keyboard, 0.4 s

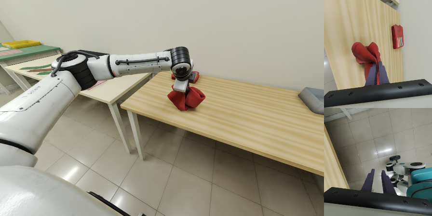R 375 263 -37, 0 100 0, -73 0 -68, 26. L 130 293 518, 29 72 63, 29 -70 66, 8. Base. Head 24 40. Camera 454, 0 64 76, 100 0 0

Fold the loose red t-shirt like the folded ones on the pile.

L> a9 f21 s21 i4 l2 x2
